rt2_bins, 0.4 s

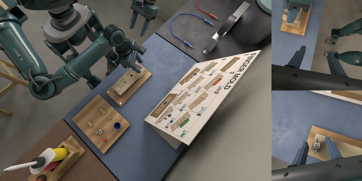R 481 -9 92, 39 19 -90, 42 -91 -1, 44. L 375 120 150, -5 -49 -87, -100 10 0, 56. Base. Camera 674 -281 672, -22 26 -94, 80 59 -2

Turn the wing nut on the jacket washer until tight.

0 126 128 129 110 170 120 153 128 128 128 128 128 128 124 128 128 128
